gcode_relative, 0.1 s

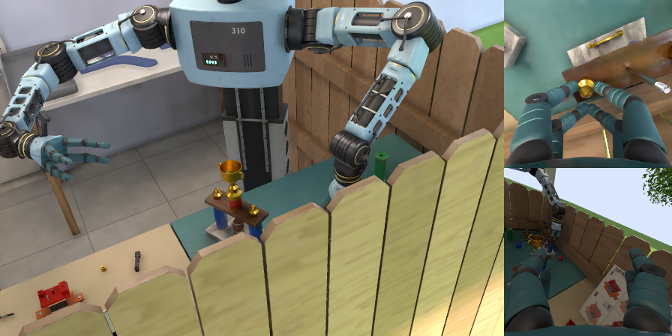R 541 -225 389, 16 98 -7, 93 -12 35, 112, tips 19 -66 131, 19 66 131, -19 66 131, -19 -66 131. L 412 344 154, 0 0 -100, -27 96 0, 17, tips 18 14 130, 19 -19 130, -19 -4 128, -19 5 127. Base. Camera 1304 374 1035, -75 -22 -62, -22 97 -8

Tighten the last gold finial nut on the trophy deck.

T2 G91 G1 X0.4 Y-2.0 Z0.0 A0.0 B0.0 C-4.1 S2.2
